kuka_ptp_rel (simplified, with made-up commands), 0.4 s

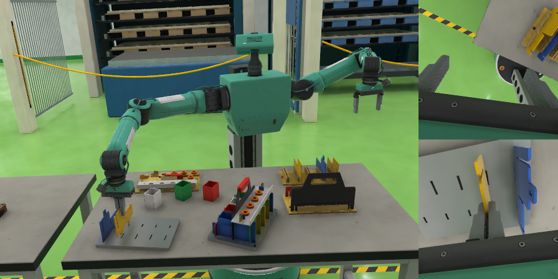R joints 103 67 -121 54 -74 78 6, 585 -733 106, 0 1 -100, -39 -92 0, 3. L joints 14 109 2 125 115 -93 34, 377 437 312, 0 0 -100, 0 -100 0, 110. Torso joints 650. Base. Camera 1841 -678 815, -91 21 -34, 25 97 -5

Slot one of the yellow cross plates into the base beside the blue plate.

R: PTP_REL {A1 -2.28, A2 -0.50, A3 0.26, A4 -1.10, A5 0.86, A6 -1.66, A7 -0.72}
R: GRIP(0.0)
L: PTP_REL {A1 0.13, A2 -0.04, A3 -0.10, A4 0.02, A5 -0.02, A6 -0.04, A7 0.00}
